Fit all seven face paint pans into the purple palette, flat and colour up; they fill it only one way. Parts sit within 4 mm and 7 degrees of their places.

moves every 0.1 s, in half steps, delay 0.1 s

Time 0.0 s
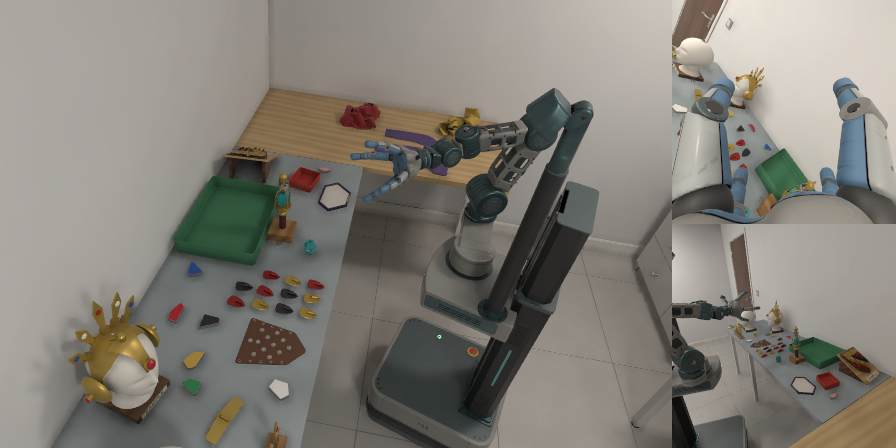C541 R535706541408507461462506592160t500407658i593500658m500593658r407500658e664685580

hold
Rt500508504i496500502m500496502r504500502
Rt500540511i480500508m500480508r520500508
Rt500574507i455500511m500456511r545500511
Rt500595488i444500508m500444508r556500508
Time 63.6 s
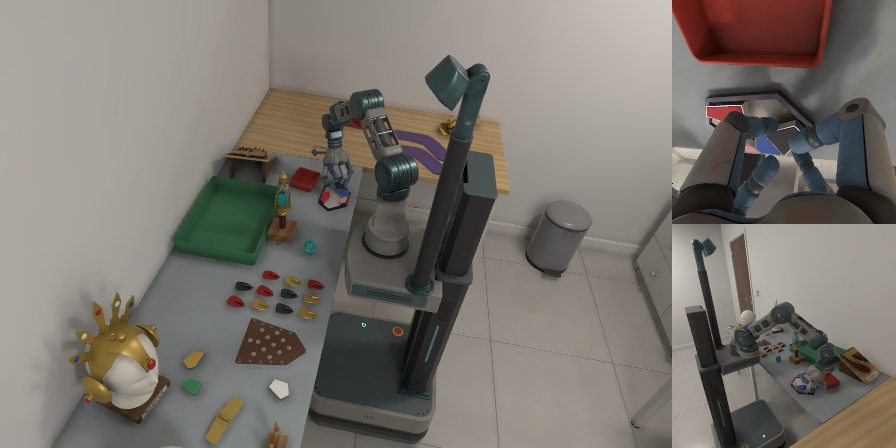C541 R522811664516593467592498539032t500477658i521500625m500528657r479500625e538703637

hold
Rt500493500m500509499
Rt500489499m500508498
Rt500488499
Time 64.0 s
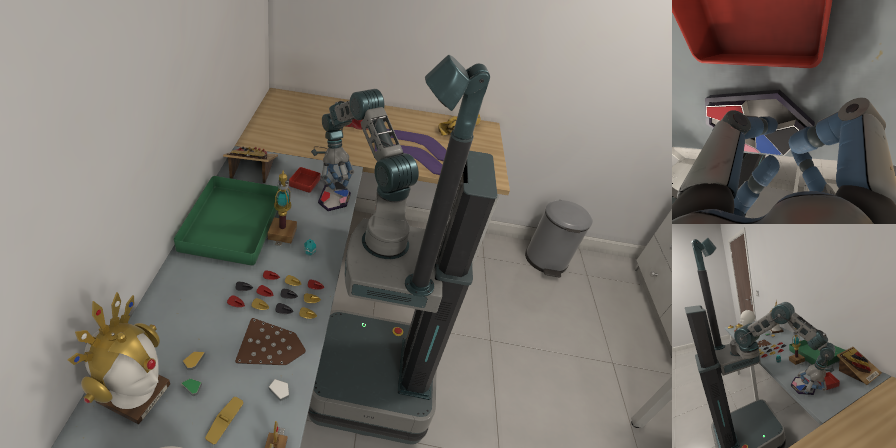C541 R522811664516593467592498539038t500473658i521500625m500530657r479500625e538703637

Rt500498500m500507500
Rt500505500m500504501
Rt500508500m500502501
Rm500500501
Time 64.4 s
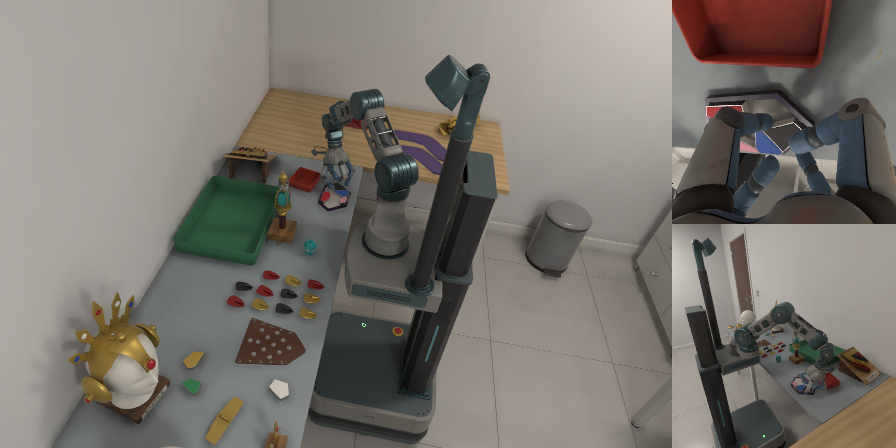C541 R522811664516593467592498539049t500470657i521500625m500538657r479500625e538703637

hold
hold
Rm500499500
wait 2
R500482500
R500460500501500502500
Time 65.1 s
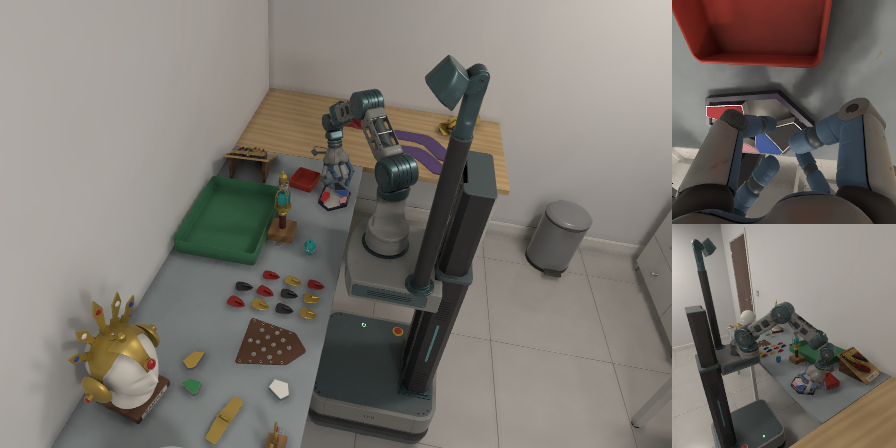C541 R522810664516593467592498539044t500473657i521500625m500537657r479500625e538703637

R500438494504496505500e525460472
R500422485505492509500
R497406468510490512500
R491398448515490514500
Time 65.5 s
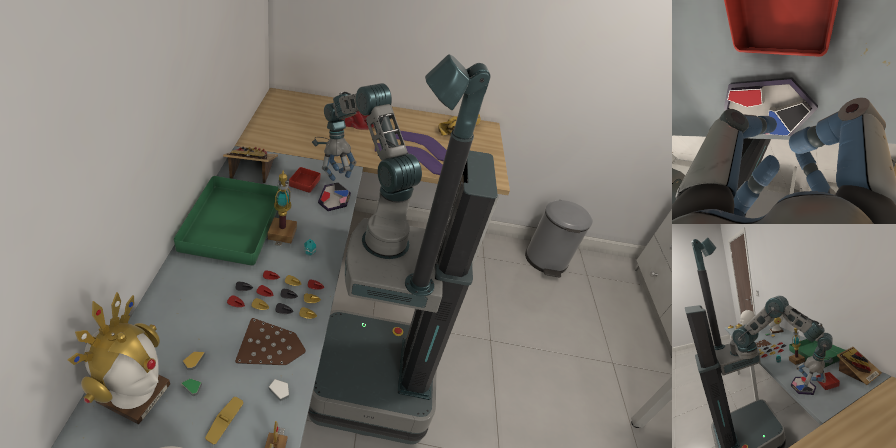C541 R522796662513595471590501543044t500473657i521500625m500537657r479500625e542695632

R485398427522488517500
R482406411526486519500
R477420398528486519500
R474432389530486518500
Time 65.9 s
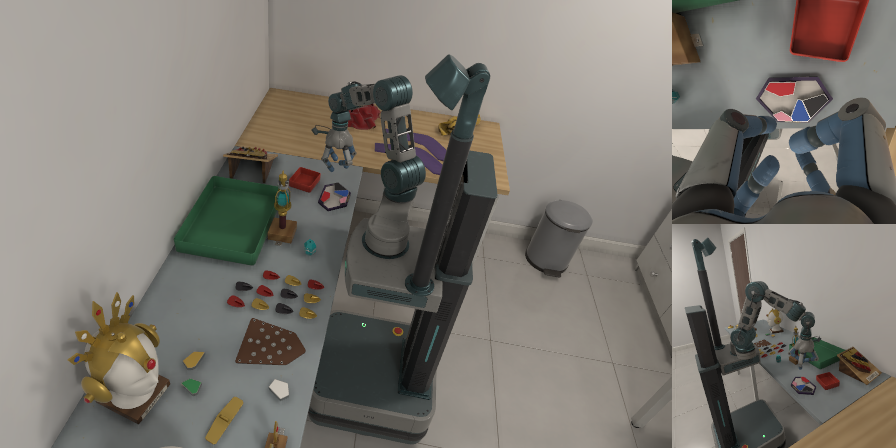C541 R518776647502599489586504552044t500473657i521500625m500537657r479500625e554677609

R470442384532486518500
R465450381532486518500
R463458380532486518500
R461466380528486517500e595520510
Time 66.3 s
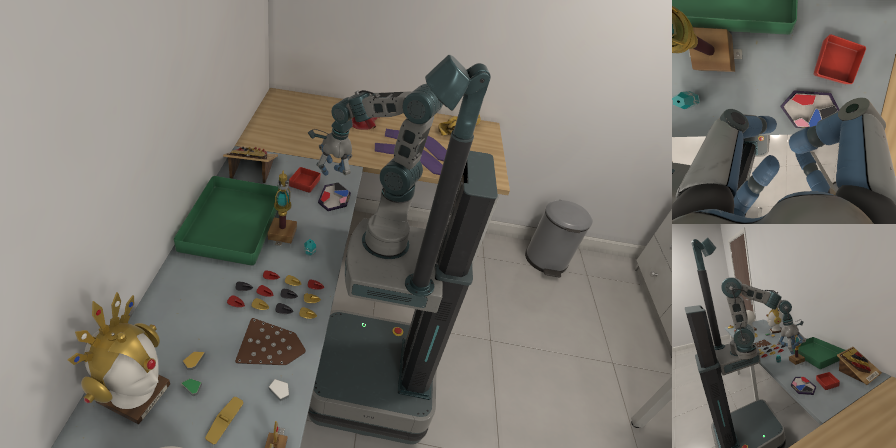C541 R512764623489599513580501561044t500473657i521500625m500537657r479500625e573671583

R459470383517486514500e551514552
R455472380503484510500e503506562
R450478377493482506500
R448482378491482505500
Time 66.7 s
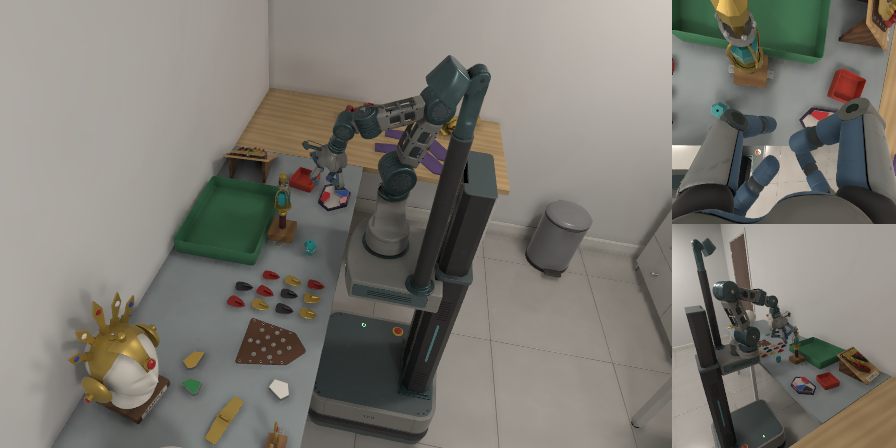C541 R503758599478595521573502569044t500473657i521500625m500537657r479500625e585674590

R450486379490482503500
R448490380488482503500
R444492381488482503500
R445494383488484503500
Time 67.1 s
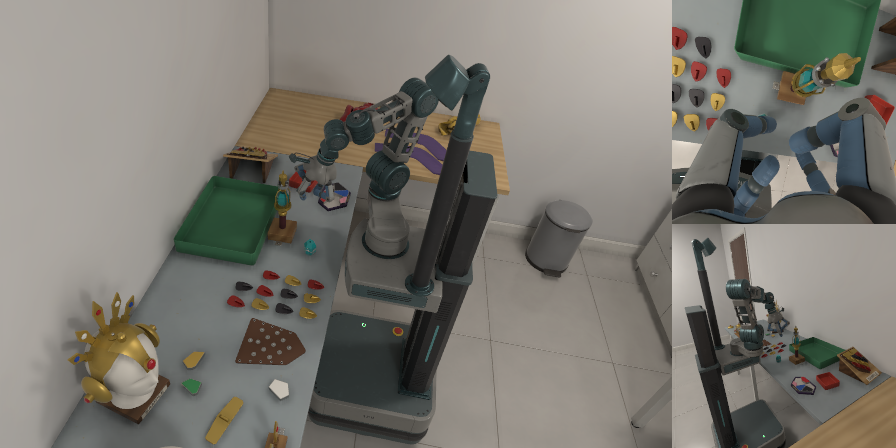C541 R492755573473596512564509577044t500473657i521500625m500537657r479500625e572673597

R445498383488484503500
R443502383488482503500
R441504384490482503500
R440506386490484503500
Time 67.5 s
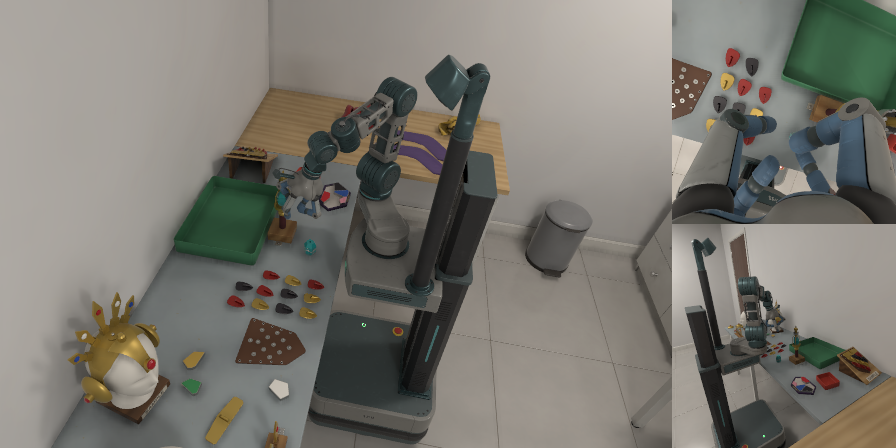C541 R480755548471596502554515583044t500473657i521500625m500537657r479500625e554671591

R438510387492484502500
R438514389492484502500
R434516388493484504500
R435518390495484504500
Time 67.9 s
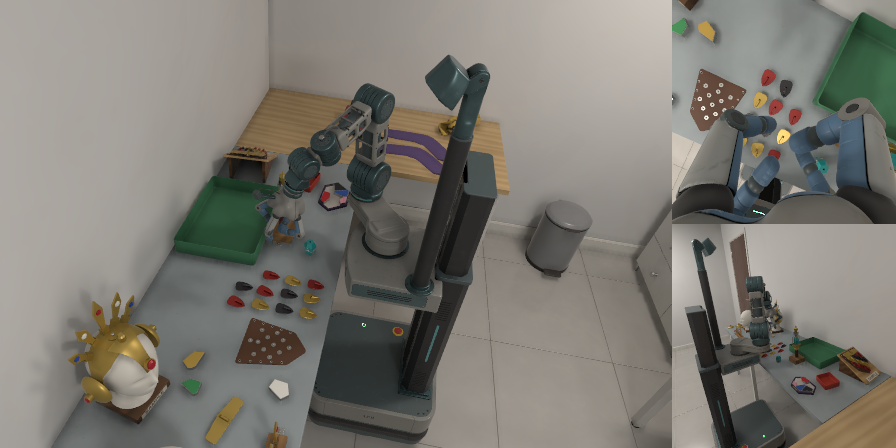C541 R468758524470595494544520588044t500473657i521500625m500537657r479500625e537671578

R433522391495484504500e427524421
R433526392495484504500
R432530395499484504500
R430534395502484506500
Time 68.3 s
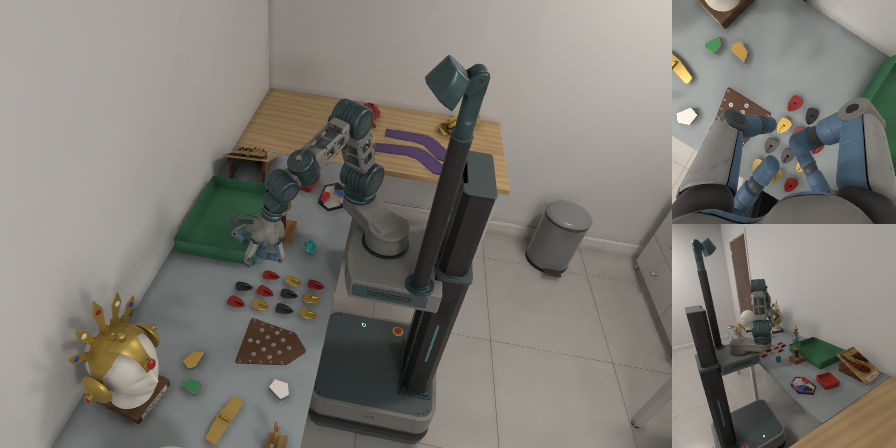C541 R454762501470595488534522591044t500473657i521500625m500537657r479500625e520676561

R430540395506486507500
R431542399509486510500
R429548400512488511500
R430556404512488513500
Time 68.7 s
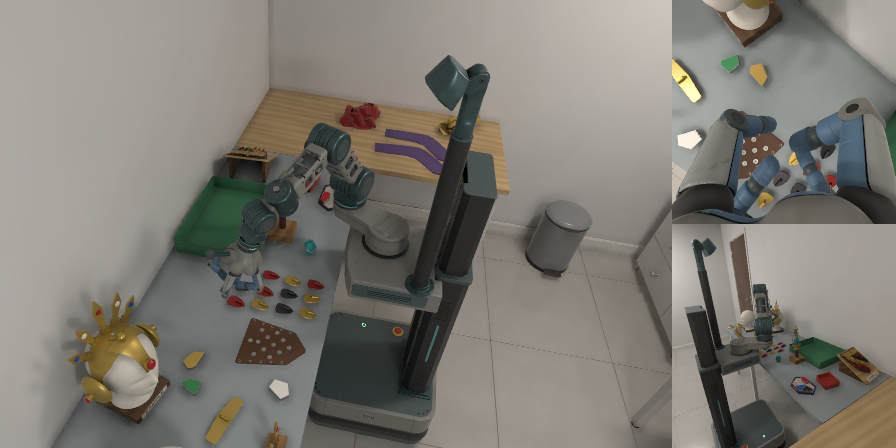C541 R440771479467594490523518596044t500473657i521500625m500537657r479500625e505684541

R432564409515488514500
R434572415517488516500
R439580426517490514500e461578397
R449584440514490513500e468580411
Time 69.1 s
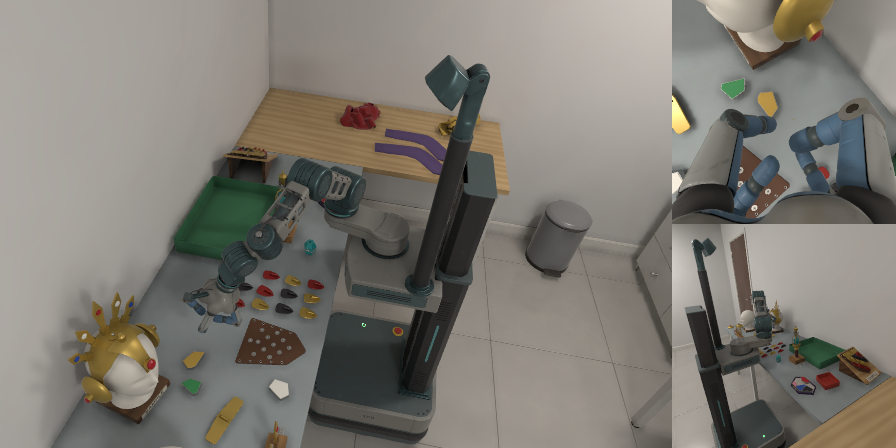C541 R427785459460592498514509599044t500473657i521500625m500537657r479500625e494697516

R462580461512492511500
R472574475510492512500
R482562489507494508500
R489548497504494505500
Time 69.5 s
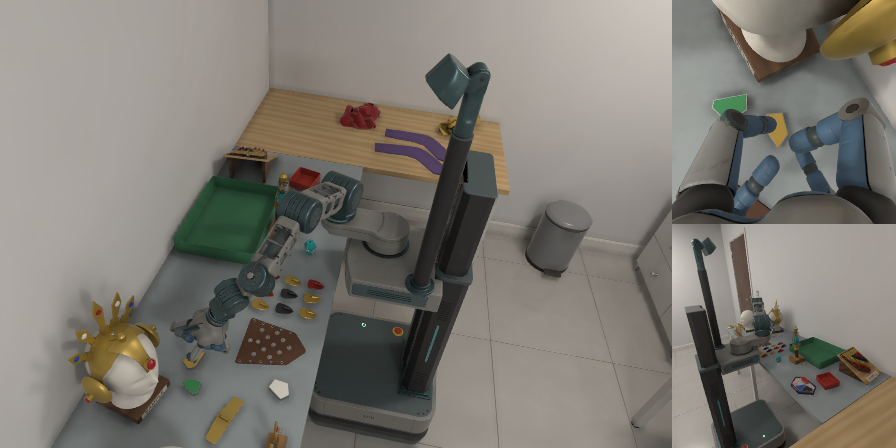C541 R420801451454589503508501600044t500473657i521500625m500537657r479500625e488712500

R495526504
R499510502501498502500
hold
hold
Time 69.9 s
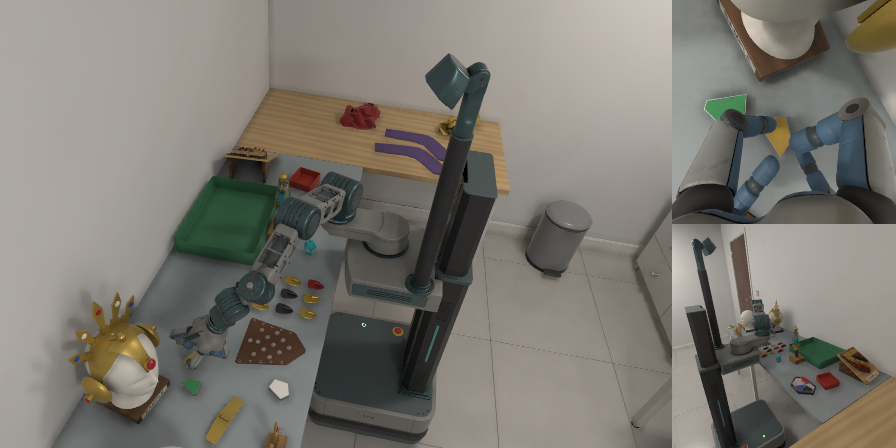C541 R419806451452588503506500600044t500473657i521500625m500537657r479500625e488716498

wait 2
Rt500486500m500504500
hold
Rt500489500
hold
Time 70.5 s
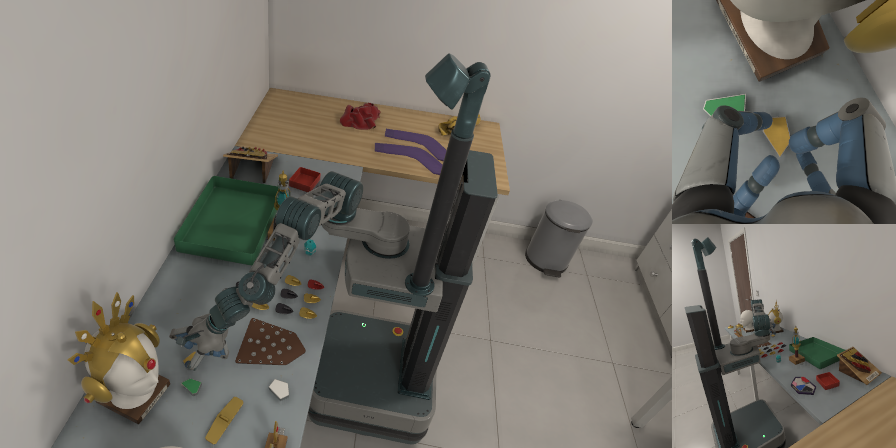C541 R419806451452588503506500600057t500463657i521500625m500539657r479500625e488716498

hold
hold
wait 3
R499512498
R498524499
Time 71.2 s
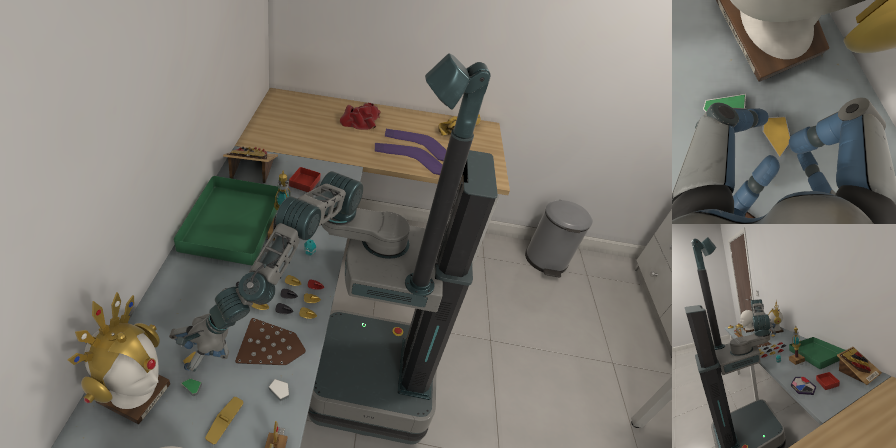C541 R419806451452588503506500600062t500459657i521500625m500541657r479500625e488716498

R498528499
R500526500
R501520502
R501514502
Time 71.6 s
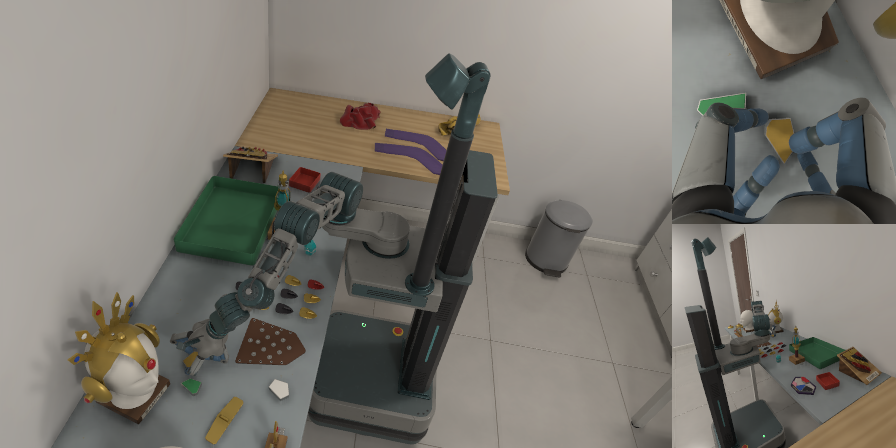C541 R419812451452588503506500600062t500459657i521500625m500541657r479500625e487719497

R500506500
hold
R500500500
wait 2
Rt500508500m500492500
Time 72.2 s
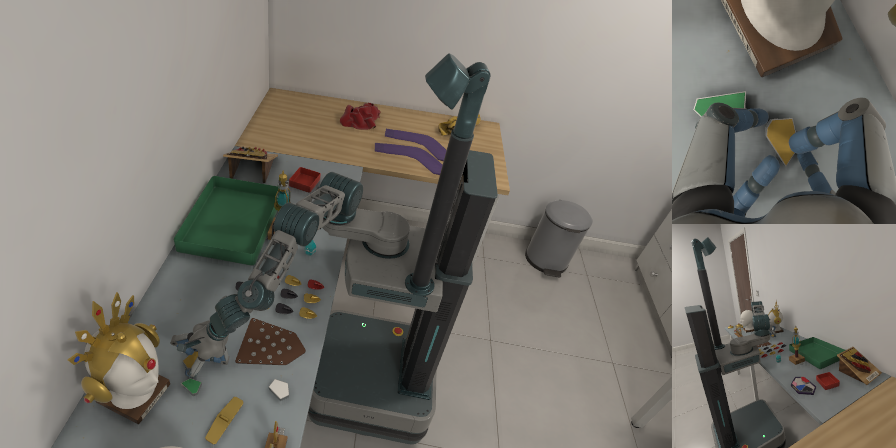C541 R418813451452588503506500600062t500459657i521500625m500541657r479500625e487720497

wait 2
Rt500504500m500495500
Rt500506500m500493499
Rt500508499m500490498
Rt500509498m500488497
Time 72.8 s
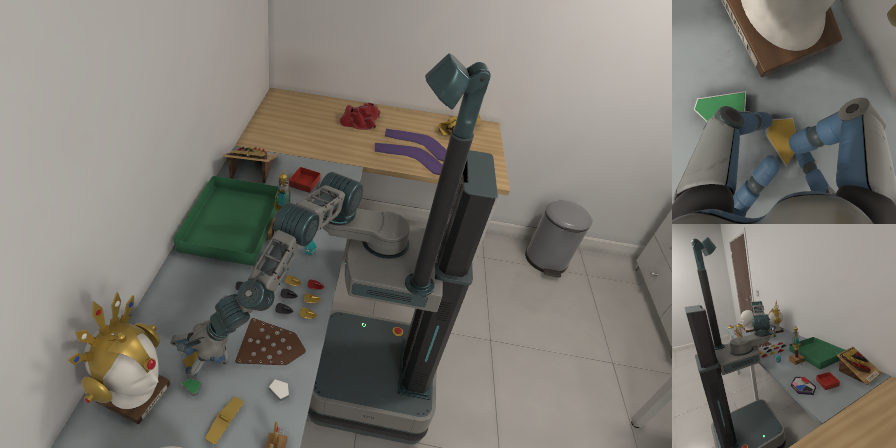C541 R419813451452588503506500600050t500466659i521500625m500535659r479500625e487720497

Rt500509497m500485496
Rt500510496m500483494
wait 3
R500482500
R502462501
R509442510
R522434525500498500500
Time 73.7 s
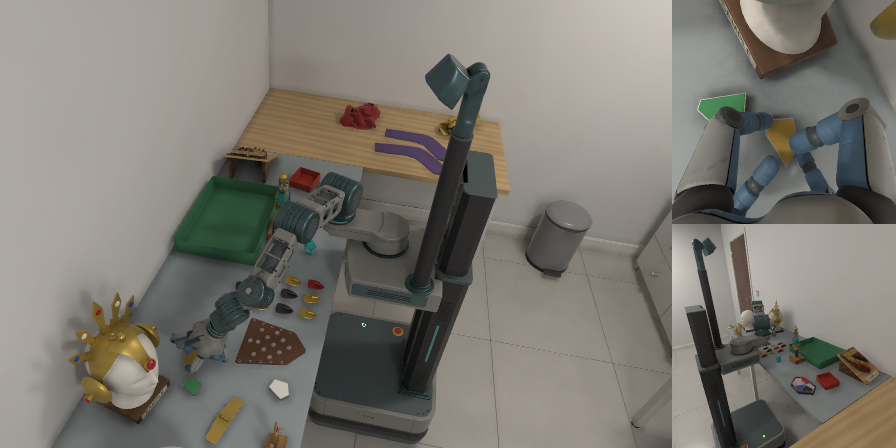C541 R419809451452588503506500600049t500467658i521500625m500535658r479500625e487718497

R537434550500496500500
R554438570500494500500
R565448587501494498500
R570458596501494498500e552438593
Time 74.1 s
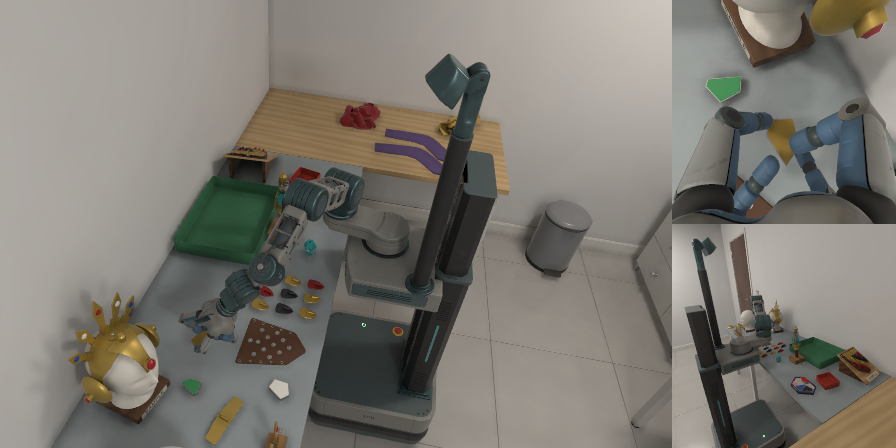C541 R426796460452588501503500600049t500467658i521500625m500535658r479500625e493705509

R569468601501494498500
R568472605501494498500
R569476607501494498500
R567482608501494498500
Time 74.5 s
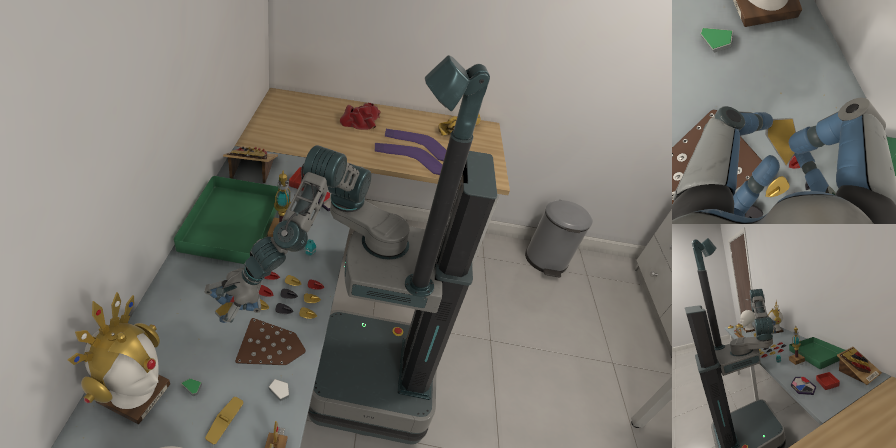C541 R440788481452588499498500600049t500467658i521500625m500535658r479500625e505692529

R565486610501494498500
R565488610499494498500
R564490611500494500500
R562492611502494499500
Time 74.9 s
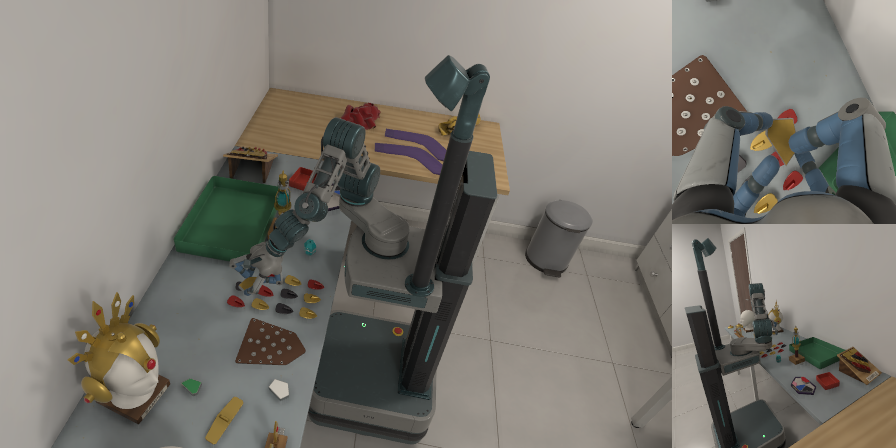C541 R454785504453588496493501600049t500467658i521500625m500535658r479500625e517681549

R560494612501494498500
R558496614501494498500
R556498615501494498500
R556500615501494498500e578484575
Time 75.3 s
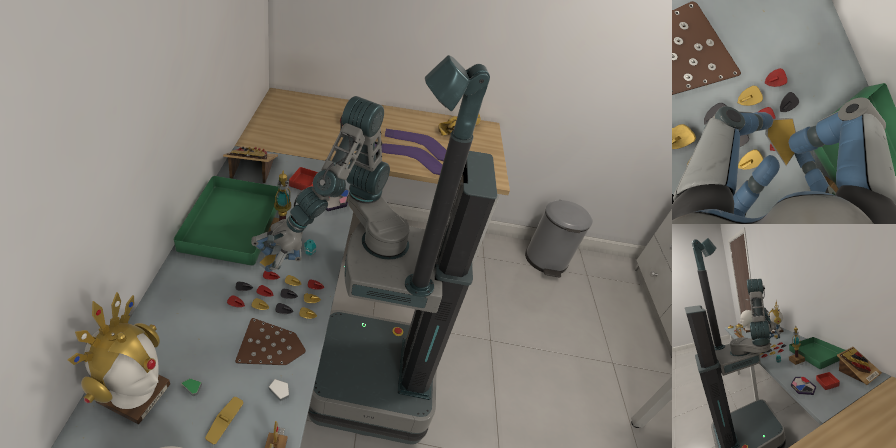C541 R467783527453588494489500599049t500467658i521500625m500535658r479500625e530674567

R556500613501494498500e593490562
R556500615e601494547
R553502616500494500500e601498533
R551504616500494500500e594500516
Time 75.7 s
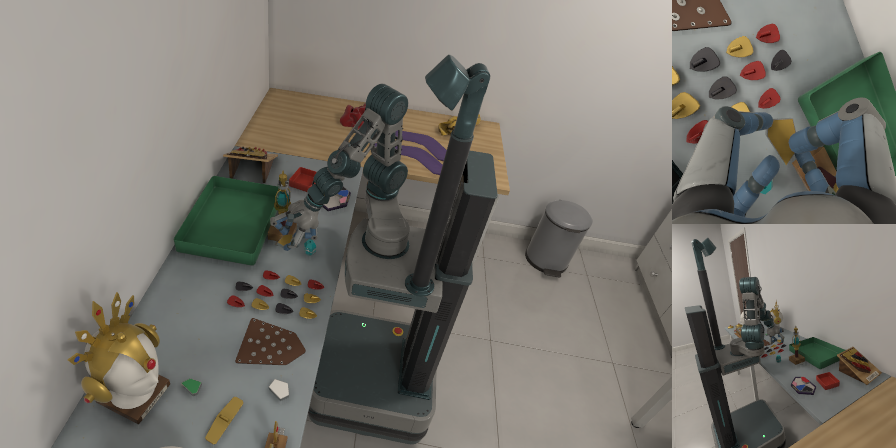C541 R478783551453588493484500599049t500467658i521500625m500535658r479500625e549672581

R549502617500494500500e578500504
R549504617499494498500e560504499
R547506619499494498500e542508500
R547510619500494500500e529514506
